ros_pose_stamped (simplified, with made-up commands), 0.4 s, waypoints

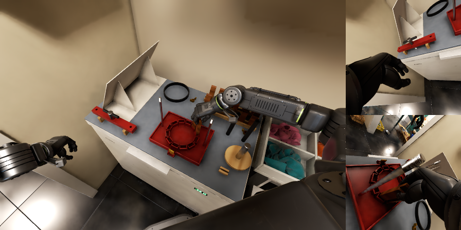R 474 -249 155, 14 -1 -99, 26 97 2, 9, tips 13 28 104, 20 49 106, 6 50 106, -9 36 47, -18 35 43. L 452 260 193, 0 0 -100, -98 18 0, 14, tips 12 -26 104, 20 -53 105, 6 -53 106, -9 -33 56, -18 -33 50. Base. Head -17 52. Camera 125 -21 721, 58 -17 -79, -29 -96 0
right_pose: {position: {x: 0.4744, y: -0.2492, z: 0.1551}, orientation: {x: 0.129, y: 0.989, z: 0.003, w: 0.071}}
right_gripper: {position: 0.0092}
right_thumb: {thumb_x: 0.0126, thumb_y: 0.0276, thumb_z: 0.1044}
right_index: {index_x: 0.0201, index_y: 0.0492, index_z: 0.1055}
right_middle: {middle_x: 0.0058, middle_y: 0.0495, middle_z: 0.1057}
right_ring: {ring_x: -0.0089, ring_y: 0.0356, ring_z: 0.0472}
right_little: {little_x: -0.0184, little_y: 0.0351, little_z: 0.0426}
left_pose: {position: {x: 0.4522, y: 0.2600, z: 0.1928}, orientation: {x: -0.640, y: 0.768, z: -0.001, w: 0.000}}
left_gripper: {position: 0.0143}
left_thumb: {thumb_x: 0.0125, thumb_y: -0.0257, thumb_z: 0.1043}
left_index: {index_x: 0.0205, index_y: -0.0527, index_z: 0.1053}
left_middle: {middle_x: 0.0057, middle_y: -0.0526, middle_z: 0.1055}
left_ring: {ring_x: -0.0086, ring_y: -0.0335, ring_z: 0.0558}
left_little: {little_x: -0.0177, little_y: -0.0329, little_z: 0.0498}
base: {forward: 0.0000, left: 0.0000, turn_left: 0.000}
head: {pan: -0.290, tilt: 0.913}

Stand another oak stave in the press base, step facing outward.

right_pose: {position: {x: 0.4741, y: -0.2508, z: 0.1493}, orientation: {x: 0.129, y: 0.989, z: 0.003, w: 0.071}}
right_gripper: {position: 0.0000}
right_thumb: {thumb_x: 0.0142, thumb_y: 0.0419, thumb_z: 0.1000}
right_index: {index_x: 0.0187, index_y: 0.0417, index_z: 0.1029}
right_middle: {middle_x: 0.0049, middle_y: 0.0429, middle_z: 0.1029}
right_ring: {ring_x: -0.0091, ring_y: 0.0358, ring_z: 0.0469}
right_little: {little_x: -0.0178, little_y: 0.0343, little_z: 0.0432}
left_pose: {position: {x: 0.4523, y: 0.2600, z: 0.1929}, orientation: {x: -0.640, y: 0.768, z: -0.001, w: 0.001}}
left_gripper: {position: 0.0148}
left_thumb: {thumb_x: 0.0121, thumb_y: -0.0249, thumb_z: 0.1048}
left_middle: {middle_x: 0.0058, middle_y: -0.0525, middle_z: 0.1055}
left_ring: {ring_x: -0.0087, ring_y: -0.0334, ring_z: 0.0558}
left_little: {little_x: -0.0174, little_y: -0.0330, little_z: 0.0499}
base: {forward: -0.0001, left: 0.0000, turn_left: 0.000}
head: {pan: -0.288, tilt: 0.913}
